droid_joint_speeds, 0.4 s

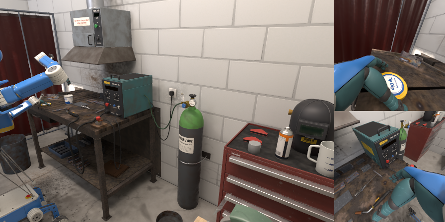R joints 101 58 -60 116 -97 97 -21, 530 -37 295, 37 58 -73, 45 -80 -41, 96, tips 15 -12 123, 21 106 124, 4 106 125. L joints 4 24 11 105 -27 -68 116, 578 530 -25, 80 20 -56, 19 -98 -9, 96, tips 16 18 120, 21 -111 121, 4 -112 122. Torso joints 565. Base. Camera -228 -1704 613, 74 59 -33, 63 -78 0

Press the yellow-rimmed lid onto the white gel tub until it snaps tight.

[0.00, 0.00, 0.00, 0.00, 0.00, 0.00, 0.00, 0.00, 0.000, 0.000, 0.000, 0.000, 0.000, 0.000, 0.000, 0.000, 0.000, 0.00, 0.00, 0.00, 0.00, 0.00, 0.00, 0.00, 0.10, 0.001, -0.025, 0.008, 0.000, 0.042, 0.007, 0.000, 0.041, 0.004, 0.000, 0.000, 0.000, 0.000]
